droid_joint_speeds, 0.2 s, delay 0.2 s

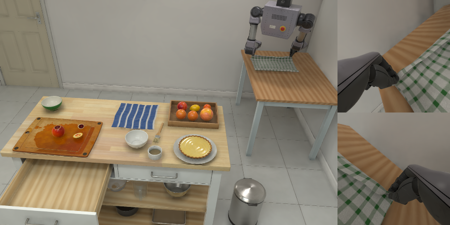R joints 26 -7 57 24 -50 -43, 609 -115 67, 6 11 -99, 81 57 11, 0, tips 14 39 125, 21 51 126, 5 50 124, -12 43 56, -28 40 51. L joints -15 -3 102 -6 -46 15, 409 256 67, 8 -10 -99, -98 -21 -6, 0, tips 12 -46 123, 21 -50 125, 5 -60 123, -12 -43 56, -28 -40 50. Torso joints 574. Base. Camera -2738 -407 1452, 71 39 -58, 49 -87 2

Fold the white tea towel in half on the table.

[0.24, -0.05, -0.70, 0.05, 0.60, -0.19, 1.00, 0.000, 0.000, 0.000, 0.000, 0.000, 0.000, 0.000, 0.000, 0.000, 0.000, 0.000, 0.000, 0.000, 0.000, 0.000, 0.15, 0.06, -0.39, -0.02, 0.19, 0.12, 1.00, 0.000, 0.000, 0.000, 0.000, 0.000, 0.000, 0.000, 0.000, 0.000, 0.000, 0.000, 0.000, 0.000, 0.000, 0.000, 0.000, 0.000, 0.000, 0.00]
